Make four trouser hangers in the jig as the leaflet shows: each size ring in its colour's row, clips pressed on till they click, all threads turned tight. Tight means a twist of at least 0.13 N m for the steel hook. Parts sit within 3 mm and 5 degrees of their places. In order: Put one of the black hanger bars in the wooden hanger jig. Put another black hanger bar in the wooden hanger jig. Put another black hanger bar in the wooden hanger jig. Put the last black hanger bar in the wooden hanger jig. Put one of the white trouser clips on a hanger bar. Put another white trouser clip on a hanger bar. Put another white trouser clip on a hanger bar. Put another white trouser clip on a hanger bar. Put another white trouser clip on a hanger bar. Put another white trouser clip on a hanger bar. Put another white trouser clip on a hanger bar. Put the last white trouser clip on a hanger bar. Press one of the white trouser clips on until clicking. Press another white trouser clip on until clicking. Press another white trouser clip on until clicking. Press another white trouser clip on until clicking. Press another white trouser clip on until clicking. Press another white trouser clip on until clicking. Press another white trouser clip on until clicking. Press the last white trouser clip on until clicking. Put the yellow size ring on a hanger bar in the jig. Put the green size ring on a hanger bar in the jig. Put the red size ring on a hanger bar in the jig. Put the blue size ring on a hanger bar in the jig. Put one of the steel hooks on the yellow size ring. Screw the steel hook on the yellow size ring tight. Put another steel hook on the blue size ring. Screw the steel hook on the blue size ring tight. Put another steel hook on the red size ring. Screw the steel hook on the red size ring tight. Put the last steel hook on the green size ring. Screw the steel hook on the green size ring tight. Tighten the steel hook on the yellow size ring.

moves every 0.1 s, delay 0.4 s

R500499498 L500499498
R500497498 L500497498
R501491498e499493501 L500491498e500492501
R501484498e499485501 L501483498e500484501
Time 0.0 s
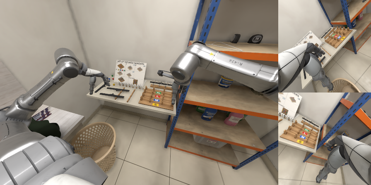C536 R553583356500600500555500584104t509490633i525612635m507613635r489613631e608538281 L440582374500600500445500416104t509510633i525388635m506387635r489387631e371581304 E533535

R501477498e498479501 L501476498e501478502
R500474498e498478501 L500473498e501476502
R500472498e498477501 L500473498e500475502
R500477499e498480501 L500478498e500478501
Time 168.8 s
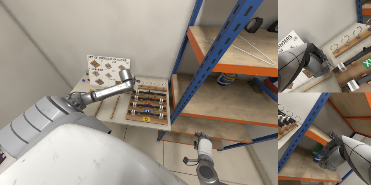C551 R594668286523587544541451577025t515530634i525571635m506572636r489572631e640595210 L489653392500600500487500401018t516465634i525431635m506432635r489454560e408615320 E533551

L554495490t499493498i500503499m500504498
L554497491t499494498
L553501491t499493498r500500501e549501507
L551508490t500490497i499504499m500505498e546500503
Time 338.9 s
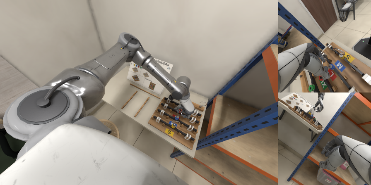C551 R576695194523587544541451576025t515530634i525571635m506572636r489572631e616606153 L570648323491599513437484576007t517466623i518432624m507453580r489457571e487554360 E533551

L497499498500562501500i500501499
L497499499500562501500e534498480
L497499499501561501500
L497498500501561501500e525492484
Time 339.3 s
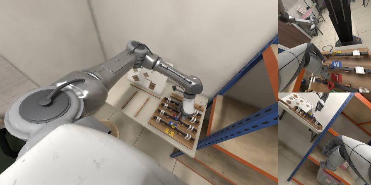C551 R576695194523587544541451577025t515530634i525571635m506572636r489572631e616606153 L570648322503599515511484598006t517465622i518432624m507453580r489457571e497561355 E533551

L497498500501559500500i500501500
L498498500501549500500t500500501
L498499500501536501500e509492494
L498499500501519501500
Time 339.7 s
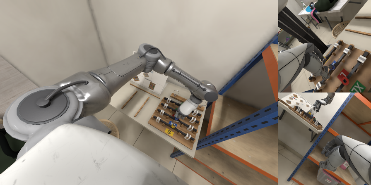C551 R576695194523587544541451577025t515530634i525571635m506572636r489572631e616606153 L570648322513599507584485553006t517465622i518433624m507453580r489457571e510561348 E533551

L498499500501506500500
hold
hold
hold
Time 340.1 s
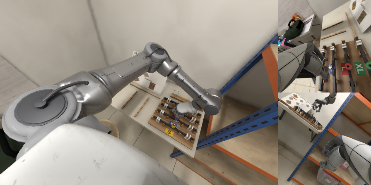C551 R576695194523587544541450577025t515530634i525571635m506572636r489572631e616607153 L570648322515599497598485485007t517465622i518433624m507453580r489457571e515558345 E533551

Li500502499e499508500
Le496514501
Lt500500499
hold
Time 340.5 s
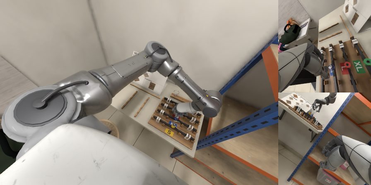C551 R576696194523587544541451577025t515530634i525571635m506572636r489572631e616607153 L569648322515599497597485480006t517465623i518433624m507453580r489457571e515557345 E533551

hold
Li500501500
hold
hold
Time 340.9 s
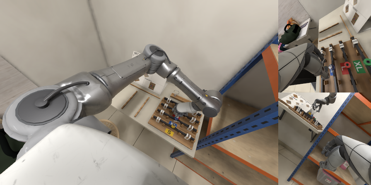C551 R576695194523587544541451577025t515530634i525571635m506572636r489572631e616607153 L570648322515599497597485480006t517465622i518434623m507453580r489457571e514560345 E533551

L499496499500488500500
L499492499500474500500t500501500i500500499
L499489499499458499500i500499500
L499487499499447499500t500500501
L499487500499441500500e483499512
L499489499499440500500
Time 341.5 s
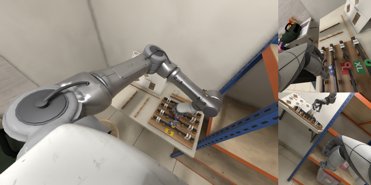C551 R576695194523587544541450577025t515530634i525571635m506572636r489572631e616607153 L570648321515599498598485486006t517465622i518434624m507453580r489457571e514560345 E533551

L500493499499439500500
L500498500499439500500e467503517
L500499501499439500500
L499499501500440499500
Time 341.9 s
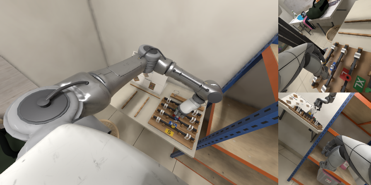C551 R576695194523587544541451577025t515530634i525571635m506572636r489572631e616607153 L570643321513599508583485554007t517466622i518433624m507453580r489457571e508561349 E533551

L499499501500441499500e463494515
L499499501499442498500
L499499500499445498500e468509508
L498500498499447499500e464542501
